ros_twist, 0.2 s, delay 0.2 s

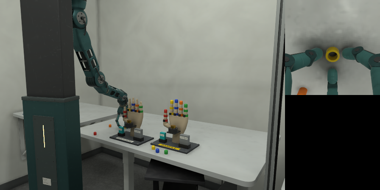R 511 -74 17, 0 0 -100, -98 -18 0, 39, tips 0 -28 153, 24 14 152, -24 14 153. Base. Camera -947 -744 459, 93 34 -14, 34 -94 0

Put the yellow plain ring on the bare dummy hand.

twist: {linear: {x: 0.000, y: 0.000, z: 0.000}, angular: {x: 0.00, y: 0.00, z: 0.00}}
gripper: {position: 0.025}
thumb: {thumb_x: 0.000, thumb_y: 0.015, thumb_z: 0.000}
index: {index_x: -0.008, index_y: -0.004, index_z: 0.000}
middle: {middle_x: 0.008, middle_y: -0.003, middle_z: 0.000}
cmd_vel: {linear: {x: 0.000, y: 0.000}, angular: {z: 0.00}}
